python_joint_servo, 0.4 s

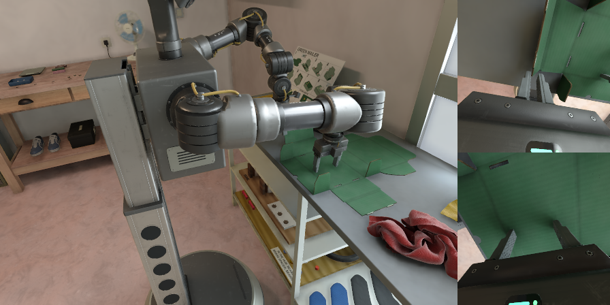R joints 86 6 -103 78 -69 1 68, 544 -33 16, -1 12 -99, 100 6 0, 77. L joints 105 21 -120 119 -64 -5 8, 464 170 82, 11 2 -99, 6 -100 -1, 14. Torso joints 727. Base. Camera -10 -798 654, 20 83 -53, 96 -28 -7
right.servo_j([1.497, 0.110, -1.806, 1.359, -1.203, 0.024, 1.192])
right.gripper.move(0.077)
left.servo_j([1.839, 0.372, -2.093, 2.080, -1.109, -0.088, 0.137])
left.gripper.move(0.014)
torso.move(0.727)
base.move(0.000, 0.000, 0.000)

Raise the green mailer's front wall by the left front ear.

right.servo_j([1.479, 0.105, -1.817, 1.340, -1.187, 0.017, 1.178])
left.servo_j([1.840, 0.338, -2.071, 2.191, -1.132, -0.114, 0.279])
left.gripper.move(0.011)
torso.move(0.726)
base.move(0.000, 0.000, 0.001)
